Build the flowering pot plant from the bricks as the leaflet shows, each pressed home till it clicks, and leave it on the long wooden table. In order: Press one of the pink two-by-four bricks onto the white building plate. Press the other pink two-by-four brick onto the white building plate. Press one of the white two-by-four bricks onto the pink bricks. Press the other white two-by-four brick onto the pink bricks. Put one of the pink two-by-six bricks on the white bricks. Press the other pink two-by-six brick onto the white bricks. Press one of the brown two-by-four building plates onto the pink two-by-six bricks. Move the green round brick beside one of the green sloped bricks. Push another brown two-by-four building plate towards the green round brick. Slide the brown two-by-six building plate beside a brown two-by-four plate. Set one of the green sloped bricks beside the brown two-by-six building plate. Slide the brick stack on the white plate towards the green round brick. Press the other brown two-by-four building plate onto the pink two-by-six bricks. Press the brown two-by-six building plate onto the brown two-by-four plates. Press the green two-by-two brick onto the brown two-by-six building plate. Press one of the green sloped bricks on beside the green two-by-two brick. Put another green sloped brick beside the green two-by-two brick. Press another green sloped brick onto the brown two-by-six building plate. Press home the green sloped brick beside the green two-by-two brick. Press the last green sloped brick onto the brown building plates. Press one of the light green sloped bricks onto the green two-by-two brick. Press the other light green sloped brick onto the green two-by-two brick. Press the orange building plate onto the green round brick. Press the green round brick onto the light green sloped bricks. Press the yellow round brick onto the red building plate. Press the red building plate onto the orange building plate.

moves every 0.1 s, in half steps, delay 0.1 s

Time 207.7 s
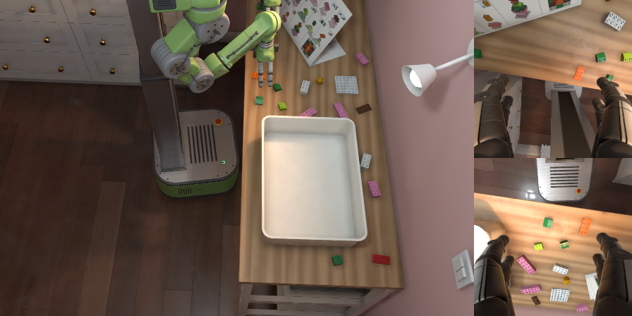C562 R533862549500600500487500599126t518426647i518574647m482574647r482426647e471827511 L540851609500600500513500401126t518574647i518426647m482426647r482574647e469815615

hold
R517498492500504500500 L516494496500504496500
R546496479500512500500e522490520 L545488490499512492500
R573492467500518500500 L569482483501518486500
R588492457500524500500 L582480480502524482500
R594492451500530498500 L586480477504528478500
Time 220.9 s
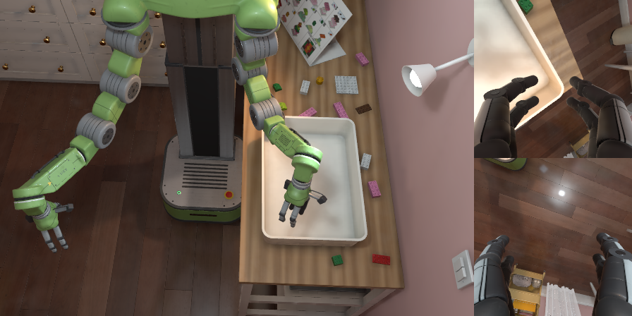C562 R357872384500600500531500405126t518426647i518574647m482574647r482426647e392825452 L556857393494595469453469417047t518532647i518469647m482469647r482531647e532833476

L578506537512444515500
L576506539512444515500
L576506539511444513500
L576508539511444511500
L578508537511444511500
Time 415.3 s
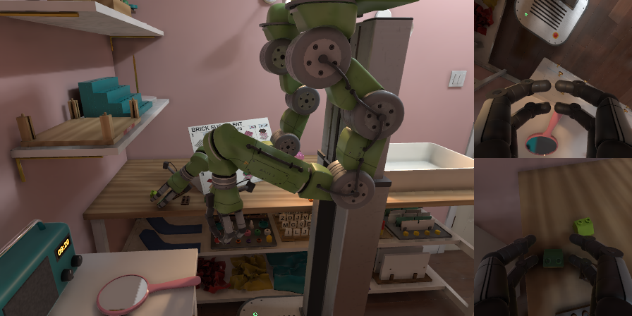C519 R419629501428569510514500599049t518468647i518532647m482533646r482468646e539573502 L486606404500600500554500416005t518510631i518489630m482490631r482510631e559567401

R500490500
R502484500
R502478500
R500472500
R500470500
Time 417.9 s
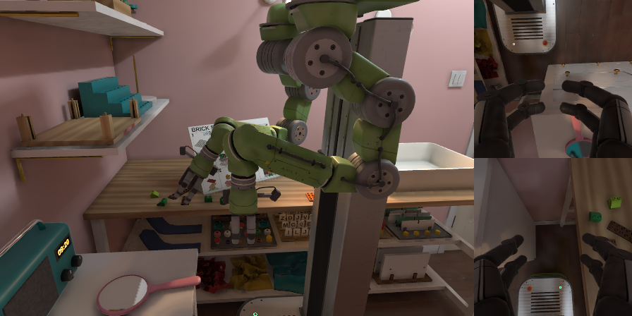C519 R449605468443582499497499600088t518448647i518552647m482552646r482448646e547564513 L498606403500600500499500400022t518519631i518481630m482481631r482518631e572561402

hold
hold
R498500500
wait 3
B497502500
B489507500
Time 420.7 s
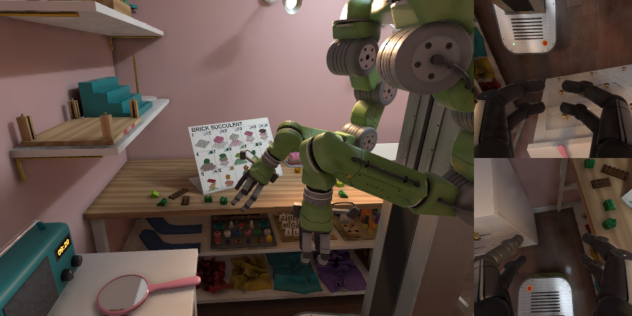C519 R498605461444582509515499599088t518448647i518552647m482552646r482448647e602564488 L535606388500600500482500402022t518519631i518481630m482481631r482518631e608561374

B503498439
B503498434
B502497430
B502497426
B502497422
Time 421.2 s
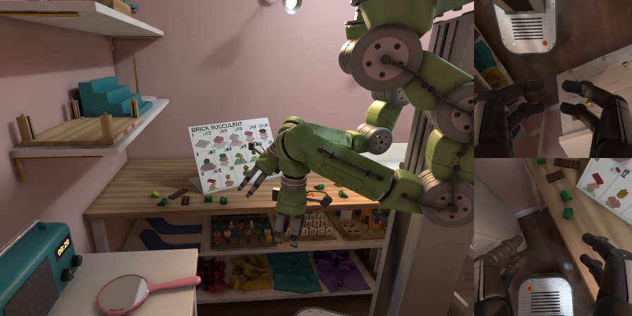C519 R507605483447582521536500593088t518448647i518552647m482552646r482448646e613564487 L527606404500600500460500408022t518519631i518481630m482481631r482518631e597561374

B503497420
B503497418
L500500500 B503497416
B502497415
B503497415
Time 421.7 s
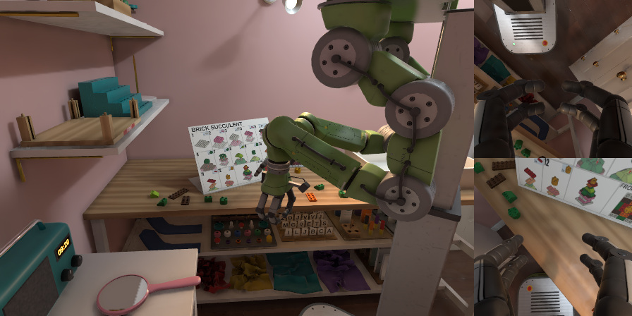C519 R527605510456582536563500578088t518448647i518552647m482552646r482448647e629564481 L522606428500600500434500424022t518519631i518481630m482481631r482518631e580561379

B503497415
B503497416
B502497417
B502497419
B503497422
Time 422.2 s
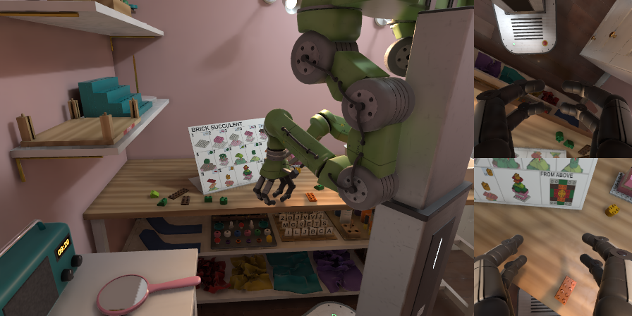C519 R558605531471582548585500552088t518448647i518552647m482552646r482448647e645564468 L525606456500600500413500451022t518519631i518481630m482481631r482518631e562561390

B503497426
B502497429
B502497432
B502498438
B502498443
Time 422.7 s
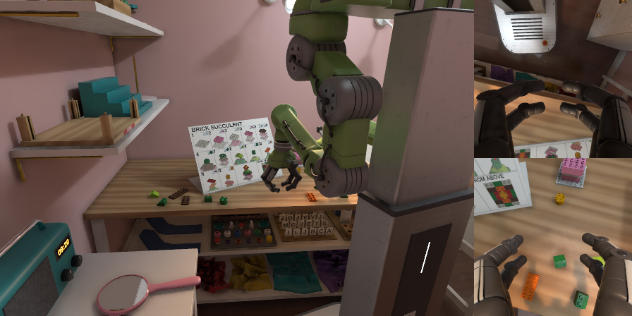C519 R583605538483582554595500530088t518448647i518552647m482552646r482448646e652564458 L533606473500600500404500473022t518519631i518481630m482481631r482518631e554561400

B502498449
B502498454
B501499461
B501499468
B501499475
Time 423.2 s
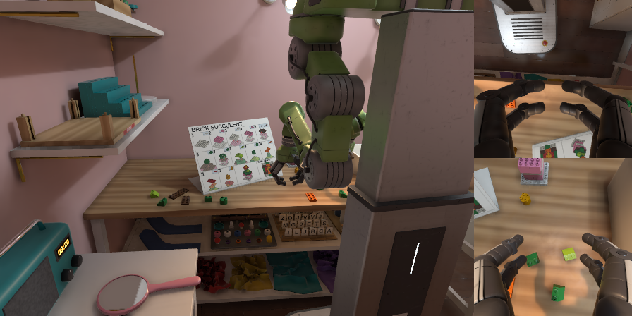C519 R602605540493582556599500513088t518448647i518552647m482552646r482448646e656564448 L542606485500600500400500490022t518519631i518481630m482481631r482518631e549561410

B501499481
B500500488
hold
hold
hold
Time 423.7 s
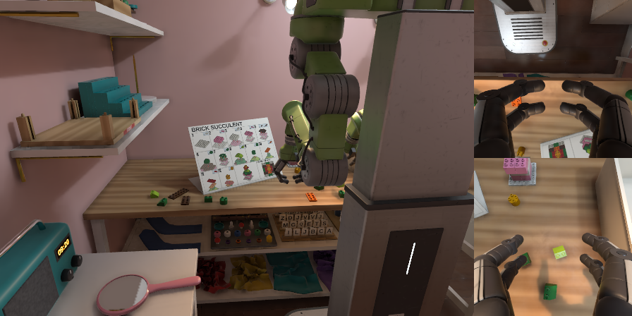C519 R607605540496582556600500509088t518448647i518552647m482552646r482448646e657564445 L544606488500600500400500495022t518519631i518481630m482481631r482518631e548561413

R486500530498500500500 L496484532
R471500564496500500500 L493472568
R457498592494500500500 L489476600
R451500604494500500500 L487488620
R449498608492500500500 L487494626
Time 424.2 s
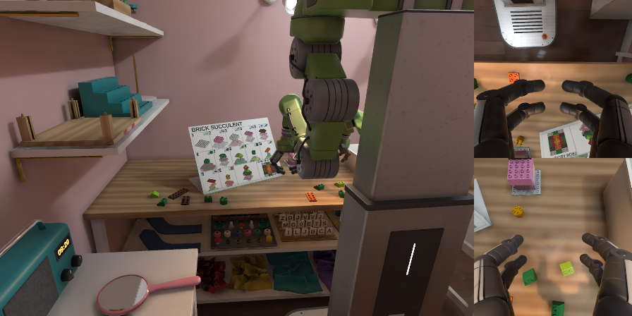C519 R600605555496584554600500508088t518448647i518552647m482552646r482448646e648566456 L542602503500600500400500495022t518519631i518481630m482481631r482518631e547563427

R449498606492500500500 L487498624
R449496606492500500500 L485500624
R451496604492498500500e463488562 L479500622e489480612
R451498604492498500500e441464611 L465500614
R449500604490500500500e439446615 L445502600
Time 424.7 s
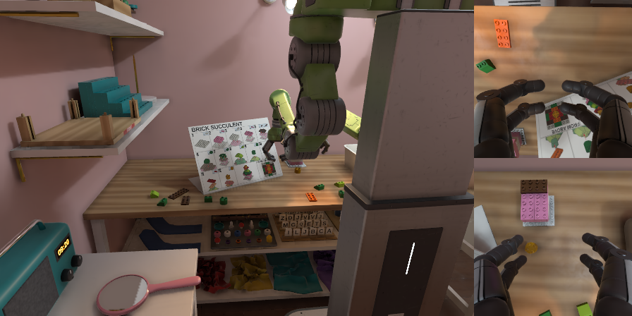C519 R587605583496588547600500509088t518448647i518552647m482552646r482448647e630563485 L538602537500600498400500495022t518519631i518481630m482481631r482518631e545562461

R451504602492500500500e443442609 L415504567
R455512592496500500500 L392504525
R467516566 L384502483
R478518540500500502500 L386502455
R492514516 L389502437e476496476
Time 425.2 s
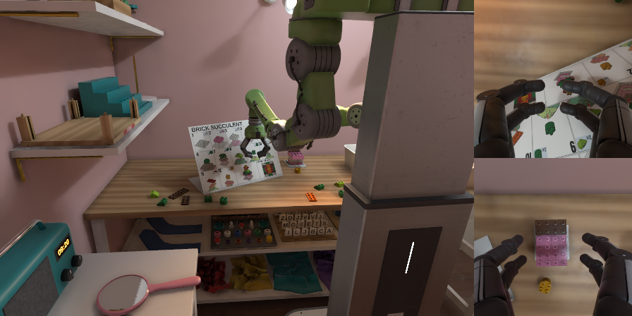C519 R575609607498591541600499508088t518448647i518552647m482552646r482448647e615549512 L512603547501600499400501495022t518519631i518481630m482481631r482518631e538559476

R500504502 L393502433e478494478
L395502433e476494482
Re500508500 L395504433e472494488
L393502433
L393504433
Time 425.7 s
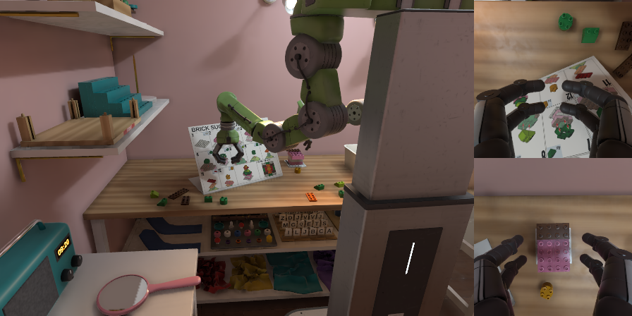C519 R575610609497591542600500508088t518448647i518552647m482552646r482448647e614546515 L483604530501600500400501495022t518519631i518481630m482481631r482518631e531558471

L393506435
L395512433
L397526435
L403544439
L424564451
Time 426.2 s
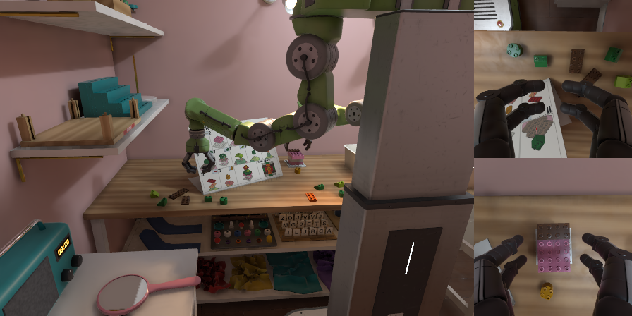C519 R574610609497591542600500509088t518448647i518552647m482552646r482448646e614547515 L455609513501600500400501495022t518519631i518481630m482481631r482518631e519556470

L444578465
L470574478
L488556490
L500532496
hold
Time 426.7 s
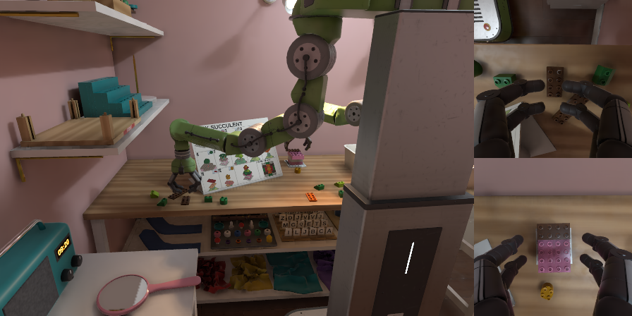C519 R574610609497591542600500509088t518448647i518552647m482552646r482448647e614547515 L443626506501600500400501495022t518519631i518481630m482481631r482518631e511560470

hold
hold
hold
hold
R504498498
R506496496 L504496498
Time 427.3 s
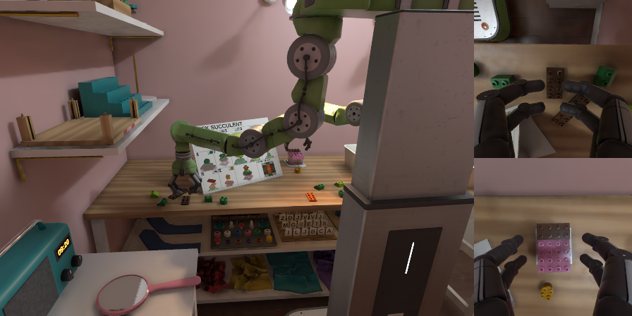C519 R574610609497591542600500509088t518448647i518552647m482552646r482448647e614547515 L444627506500600500400500495022t518519631i518481630m482481631r482518631e512561469

hold
hold
hold
R502526498
R502552496500498500500
